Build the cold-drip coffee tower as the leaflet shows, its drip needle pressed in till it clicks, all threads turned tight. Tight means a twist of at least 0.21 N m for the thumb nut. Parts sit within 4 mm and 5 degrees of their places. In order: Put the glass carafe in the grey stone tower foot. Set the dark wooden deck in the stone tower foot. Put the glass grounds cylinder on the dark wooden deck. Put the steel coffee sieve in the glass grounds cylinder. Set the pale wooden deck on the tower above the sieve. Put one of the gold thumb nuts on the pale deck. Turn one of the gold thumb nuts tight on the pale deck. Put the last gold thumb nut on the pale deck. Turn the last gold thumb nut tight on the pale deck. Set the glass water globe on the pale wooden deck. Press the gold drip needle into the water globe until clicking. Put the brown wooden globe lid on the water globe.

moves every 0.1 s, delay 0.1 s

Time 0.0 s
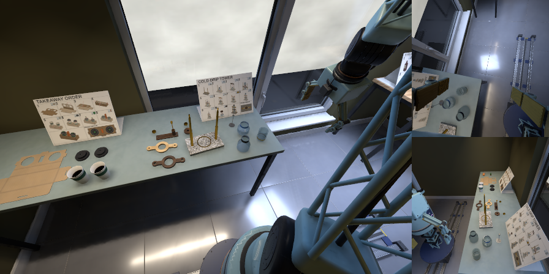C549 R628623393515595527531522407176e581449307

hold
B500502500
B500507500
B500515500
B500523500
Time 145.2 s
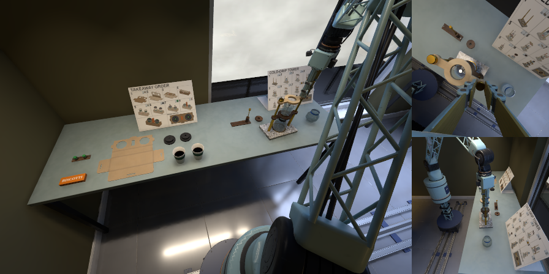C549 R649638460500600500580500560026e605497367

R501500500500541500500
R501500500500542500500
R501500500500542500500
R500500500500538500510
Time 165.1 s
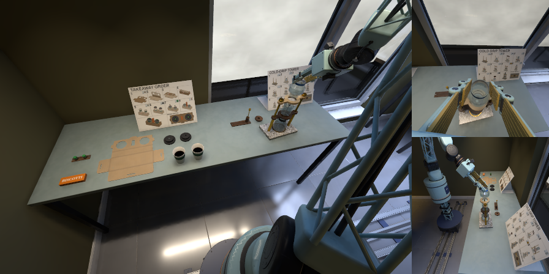C549 R630613452497573568600500504055e594462328

R500507500
R499513499
R499517500
R500514499
R500510499
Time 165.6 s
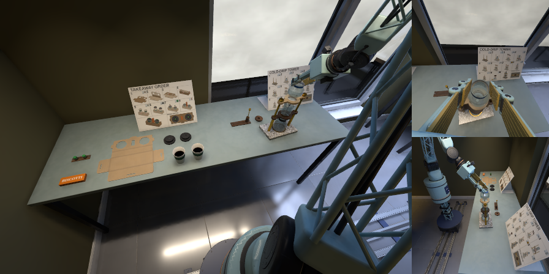C549 R629617452497573568600500504055e595464330

R500509500
R499505499
R500502499
R500501500
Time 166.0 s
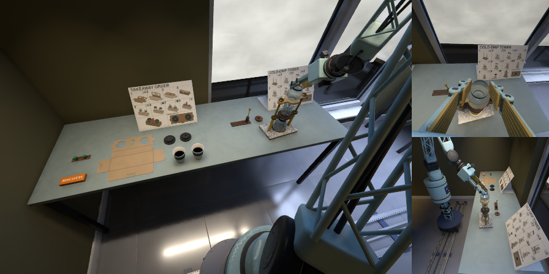C549 R629621452498573568600500504055e596465332

hold
hold
R500501500500500500517
hold
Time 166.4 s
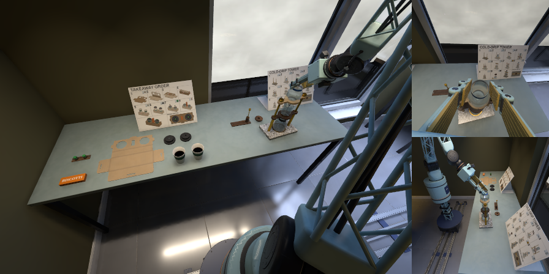C549 R630621452498573568600500504055e596465333

hold
hold
hold
hold
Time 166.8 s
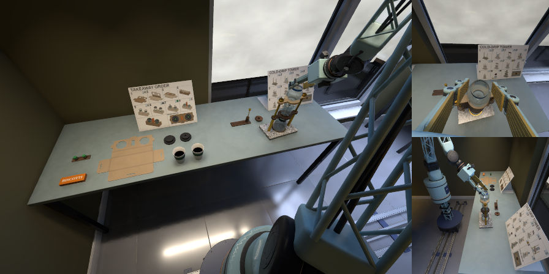C549 R630622452497573568600500504072e596465333

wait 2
R500491491
R498482483500500500497
R486476476
R473482476498500501491
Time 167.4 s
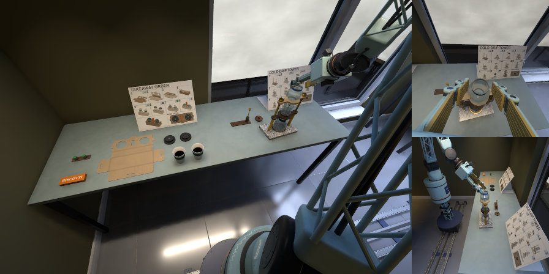C549 R629616448498573569600500504072e595463329

R459490481495503502500
R452497485492507503493
R451505492490510503500
R456508495491511502500
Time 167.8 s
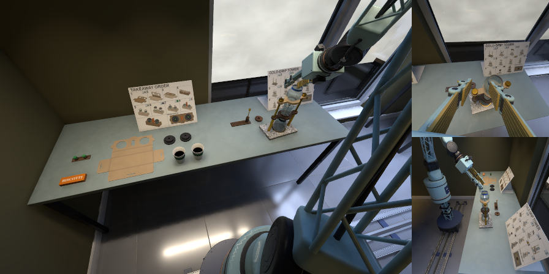C549 R613613440500577564600503497056e584455320

R465509496493510501494
R476509499495506501500
R488507501497503501500
R493507501498502501500
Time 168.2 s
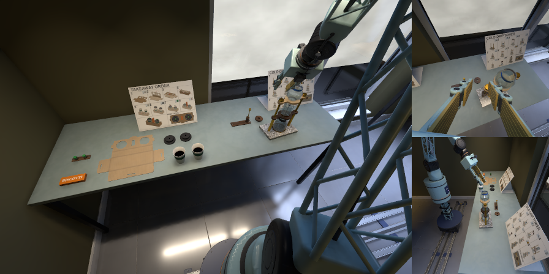C549 R600615439507582556599503484050e573453321

R493507500499502500500
R492506501499502500500
R492505501499502500500
R493505502499503500500
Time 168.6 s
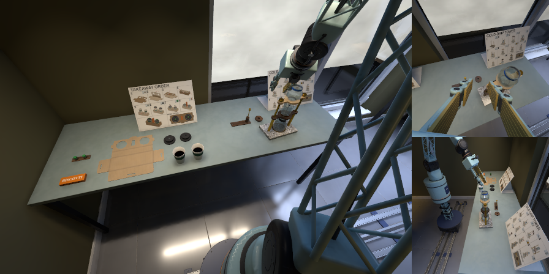C549 R597617439509583555598503481050e570454323

R493505501499503500500
R493505501499502500500
R492505500499502500500
R492505500499502500500
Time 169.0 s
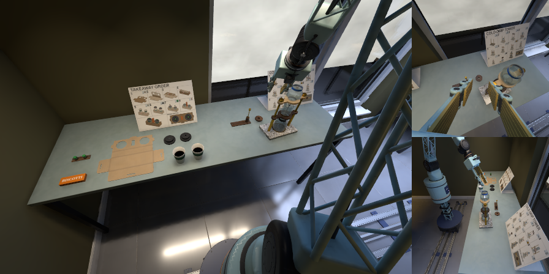C549 R594619440511584553597502477050e568455325

R493505502499503500493
R493507503499504499500
R491509504500504499500
R491510505500504499500
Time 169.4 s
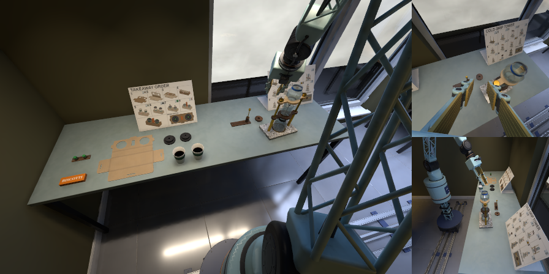C549 R591622441513585550596501472043e566456327

R491509505501504499500
R491509505501505498500
R491509505501505498500
R491509505500505499500
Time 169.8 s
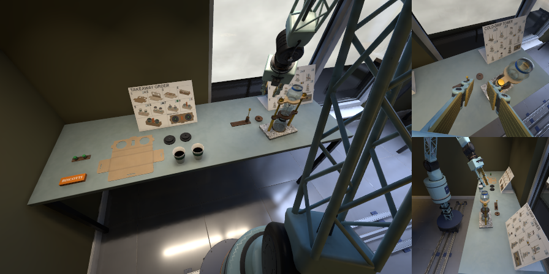C549 R587626443518585549594500466043e563458332

R490513506500506499495
R484521511501509498500
R480529517503512496500
R477536521505515495500
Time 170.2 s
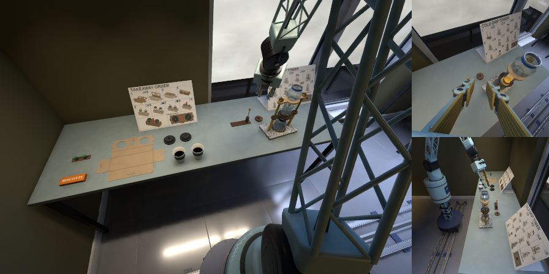C549 R582633446525584548590498456038e558462339

R476539522507516495500
R476540523509513496500
R476539523509510496500
R482537521506506498500
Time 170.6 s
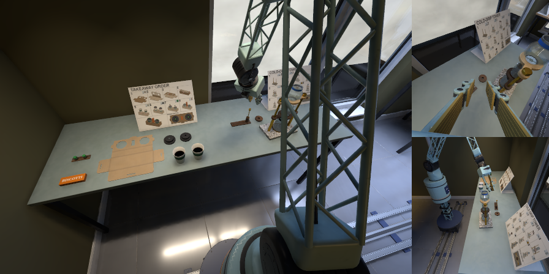C549 R573649455539578549579499439038e545476358

R488534520503502499500
R497525516
R502517511
R503508506
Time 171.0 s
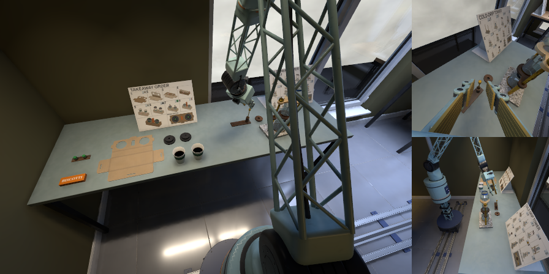C549 R568662463543576550576499435038e538489372

R503504502
R501502500
hold
hold
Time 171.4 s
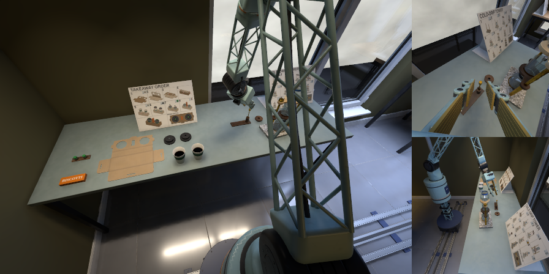C549 R569663464542575550577500436038e538491374

hold
R505508505
R509516510
R512521514
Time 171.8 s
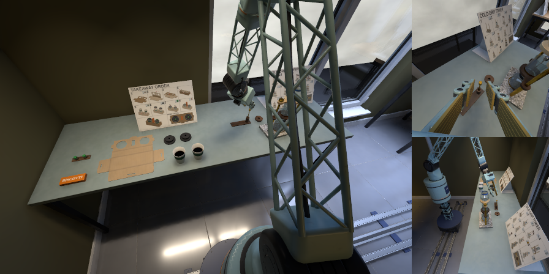C549 R571665465542576550577500436038e539492375

R512519513
R510517512
R509516511
R506511508
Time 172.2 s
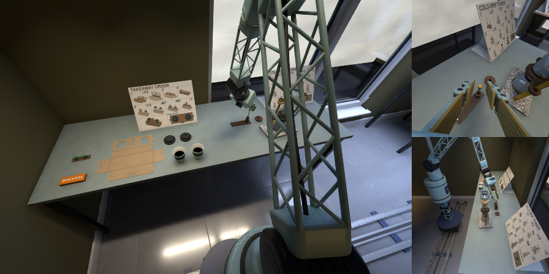C549 R575674470542576550577500436038e542500381

R505508505
R502504503
R501502502
hold
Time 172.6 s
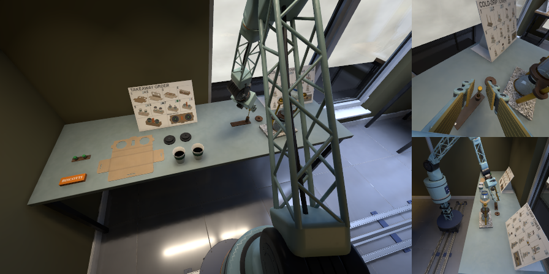C549 R577677472542576550577500436038e544504384

R500500500500500500462
hold
hold
hold
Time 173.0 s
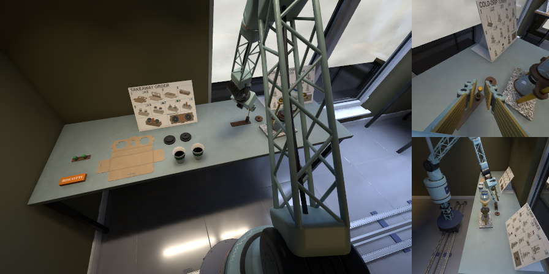C549 R577677472542576550577500436018e544504384

hold
hold
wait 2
R500487500
R500474500
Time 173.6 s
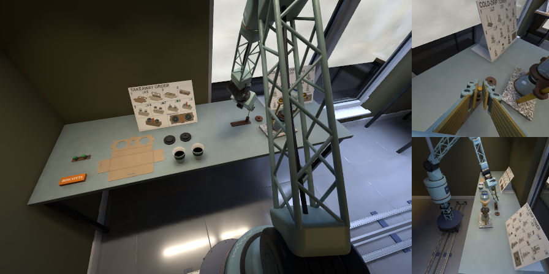C549 R577676472542576550577500436012e544504384

R500462499
R502458499500500500500
R508455497
R514452494
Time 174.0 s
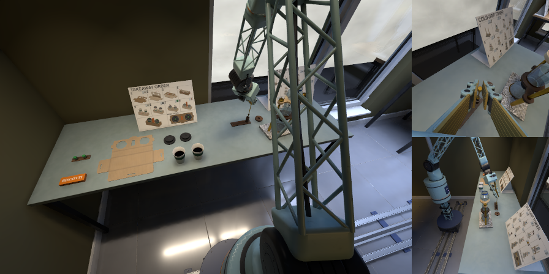C549 R577661472542575551577500436012e544494376

R520452493
R524451491499502500500
R526451490
R526452490500503500500
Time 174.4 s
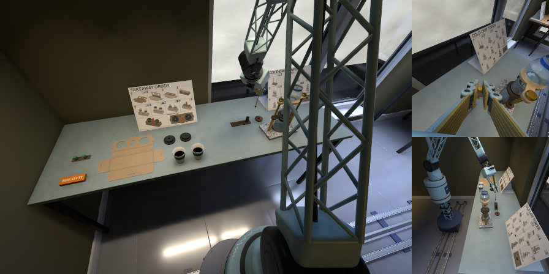C549 R586640469542576550576500436012e550480363

R525452491500503499500
R525452491500503499500
R526452491500503499500
R526452490500503499500
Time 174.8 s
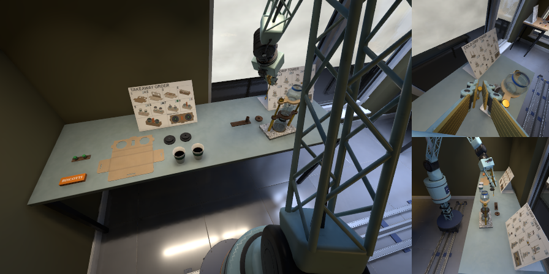C549 R596620465543576549574501433012e555468348

R526452490
R526452490499503499500
R528453490500503500500
R529455490500503500500
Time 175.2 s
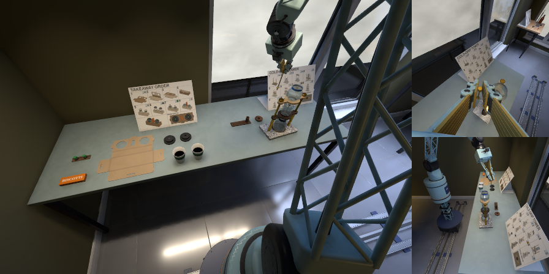C549 R607600461545576548572500431012e559459334

R533458488500502499500
R535464487500502499500
R537479487
R534495488
